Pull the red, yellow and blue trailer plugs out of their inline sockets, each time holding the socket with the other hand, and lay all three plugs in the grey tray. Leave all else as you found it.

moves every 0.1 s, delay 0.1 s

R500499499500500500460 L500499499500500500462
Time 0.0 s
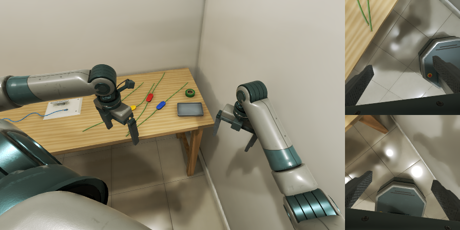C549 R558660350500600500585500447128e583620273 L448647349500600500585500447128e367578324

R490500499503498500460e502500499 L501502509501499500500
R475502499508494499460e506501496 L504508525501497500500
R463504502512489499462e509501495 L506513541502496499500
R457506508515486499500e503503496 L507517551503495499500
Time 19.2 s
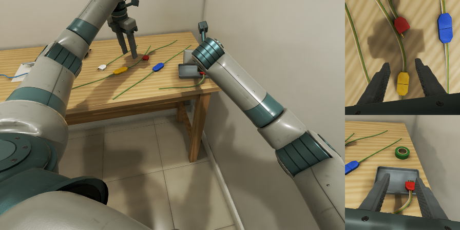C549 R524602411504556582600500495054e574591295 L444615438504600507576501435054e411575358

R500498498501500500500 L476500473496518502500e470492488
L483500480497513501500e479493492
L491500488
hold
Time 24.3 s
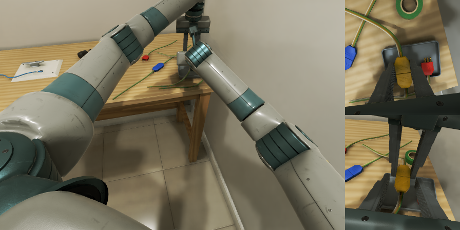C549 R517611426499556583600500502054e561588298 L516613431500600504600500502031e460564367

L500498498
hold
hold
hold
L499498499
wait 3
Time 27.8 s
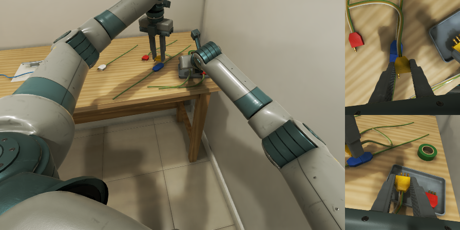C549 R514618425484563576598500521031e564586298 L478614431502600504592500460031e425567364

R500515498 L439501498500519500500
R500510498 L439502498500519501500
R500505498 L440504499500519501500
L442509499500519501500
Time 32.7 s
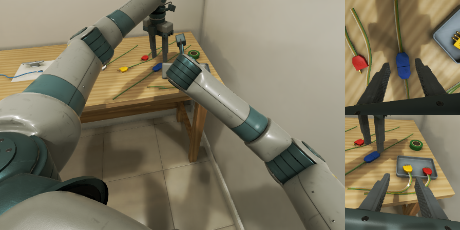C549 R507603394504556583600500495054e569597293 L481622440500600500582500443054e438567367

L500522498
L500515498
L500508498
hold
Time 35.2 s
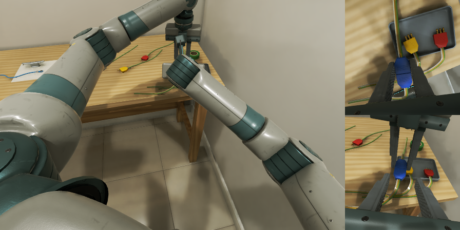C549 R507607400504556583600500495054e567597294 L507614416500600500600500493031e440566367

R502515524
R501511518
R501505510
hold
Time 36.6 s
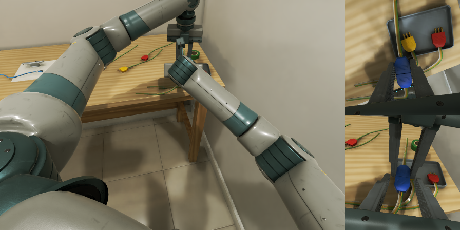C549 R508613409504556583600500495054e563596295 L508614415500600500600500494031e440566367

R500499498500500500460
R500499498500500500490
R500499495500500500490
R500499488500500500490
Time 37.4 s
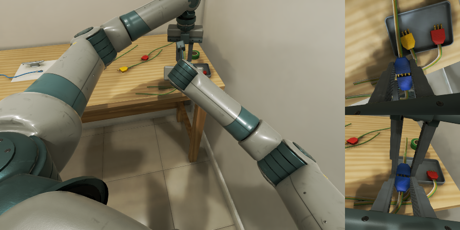C549 R508613404504555583600500495031e565598293 L508614414500600499600500494031e440566367

R499499480
R500499489
R500499495 L501499498
hold
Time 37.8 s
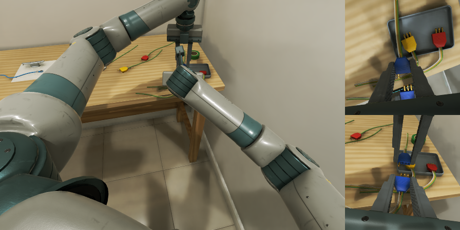C549 R507613398504556583600500495031e567601291 L508614415500600500600500495031e440566367

hold
hold
R507498512500496500500 L490499507500506500500
R513499525500492500500 L480500517500512500500
R520499538500488500500 L471501526500517500500
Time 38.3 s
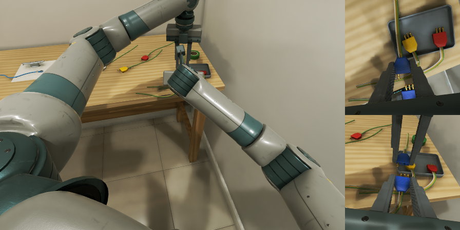C549 R509613402501556583600499499031e569599292 L505614418500600500599500488031e439565368

R522500544500486500500 L468502529501520500500
R524499547500484501500e514474509 L465501531501521500500
R524500546500484501500e509470511 L464501531501521500500
R524502545501485501500e501469512 L464504532501521500500
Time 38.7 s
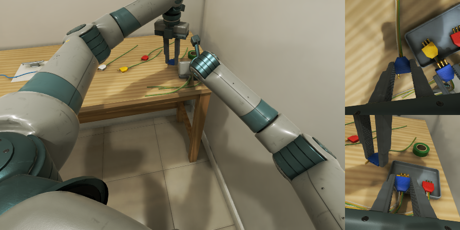C549 R517614419486557581599500517031e574591295 L493616429500600499593499463031e436563367

R522507542501486500500 L466508530501521500500
R517516530501490500500 L473519524501517500500
R511524517501494500500 L481528516501511500500
R505526506 L490530507501506501500
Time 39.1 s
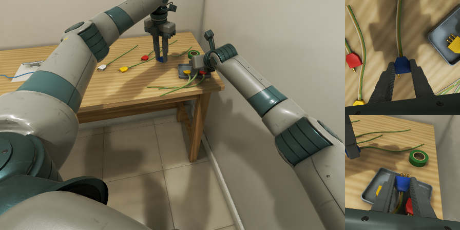C549 R523618431475557578595500530031e571583298 L483621438501600499584499445031e436562367

R502521501 L496524502
R500512498 L500514499
hold
R500500497
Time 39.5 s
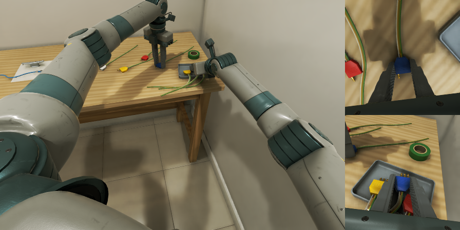C549 R524625432474556579595500531031e568586298 L481629440500600500582500442031e436566367

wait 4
R500498497
hold
hold
hold
R500498497501500500510 L500499498500500500513
R500498497501500500508
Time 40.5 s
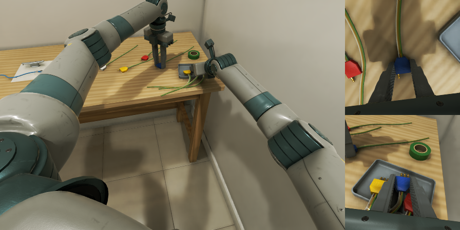C549 R524626432474557578595500531031e568586298 L481629440500600500582500442031e436566367

hold
R500499498500500500500
R501493497 L500492498
R501483495 L500482499
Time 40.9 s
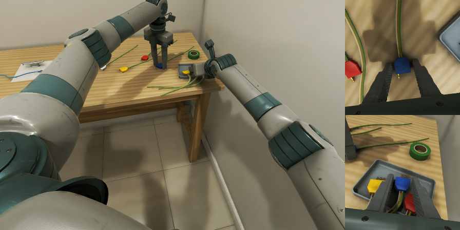C549 R524626432474556579595499531039e568586297 L481629440500600500582500442044e436567367

R502472493 L499470499
R502463492 L498460499
R501458493 L496456501e506476503
R501458495 L493456503
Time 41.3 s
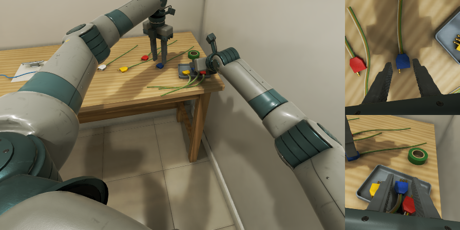C549 R524616430475556579595499531039e574583298 L481619440500600500582500442044e436560367

R500462496500500500540 L490462504500500500536
R500468497 L491469504
R500478498e501485504 L493478503
R500487498
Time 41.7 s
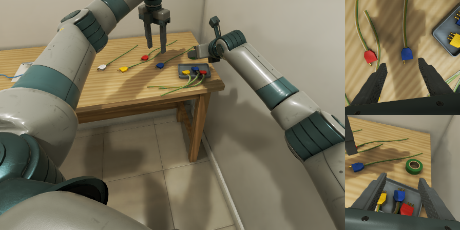C549 R524603429475556579595499531079e576577299 L477606442500600500582500442080e437553368

L499495499
hold
hold
hold
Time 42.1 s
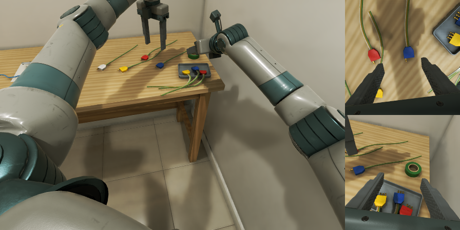C549 R524601429475556579595499531079e576576299 L477604442500600500582500442080e437553368

hold
hold
hold
hold
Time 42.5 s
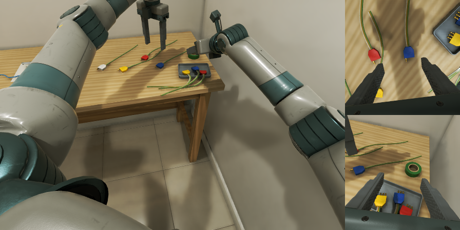C549 R524601429475556579595499531079e576576299 L477604442500600500582500442080e437553368

hold
hold
hold
hold
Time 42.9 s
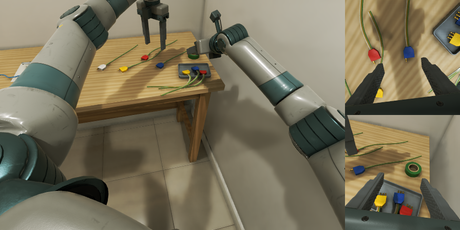C549 R524601429475556579595499531079e576576299 L477604442500600500582500442080e437553368

done
